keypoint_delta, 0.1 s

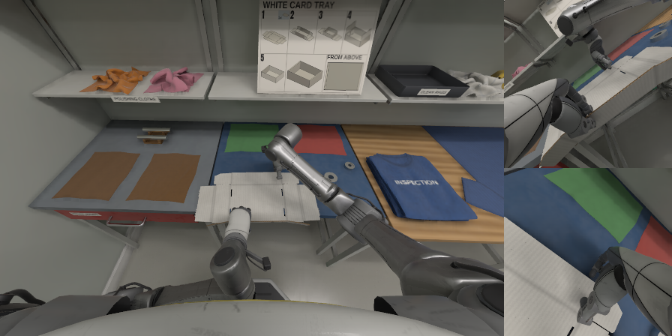R 113 615 468, 2 90 -44, -3 44 90, 28, tips 15 20 122, 17 81 123, 7 47 80, -11 43 71. L -25 593 242, 1 94 35, -6 35 -93, 0, tips 17 -42 133, 24 -56 135, 7 -56 134, -11 -55 131. Base. Head 0 50. Camera 638, 0 77 64, 100 0 0

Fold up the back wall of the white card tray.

R500502490500498496500502504t500500500i500500500m500500500r500500500 L500500500500502496500499505t499472487i497519491m500505498r500504498 B500500500 E500500
